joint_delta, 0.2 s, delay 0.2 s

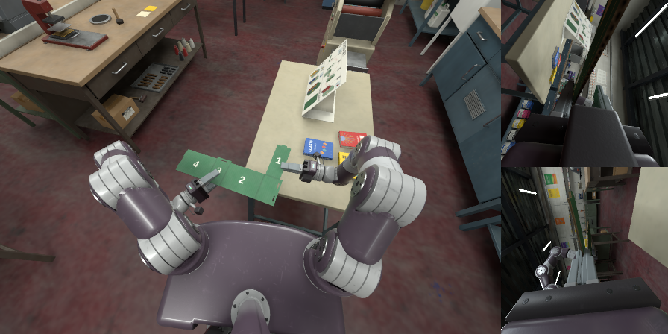R joints 20 46 57 66 -103 -91 -85, 415 -86 968, 11 99 -2, 10 -4 -99, 2. L joints 48 61 45 100 -95 -94 73, 349 178 952, 71 -70 9, 5 18 98, 40. Torso joints 767. Base. Camera 9 8 1627, 51 5 -86, 10 -99 0

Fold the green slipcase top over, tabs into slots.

R529479526484513527359498 L401463491510605498470500 B500500500
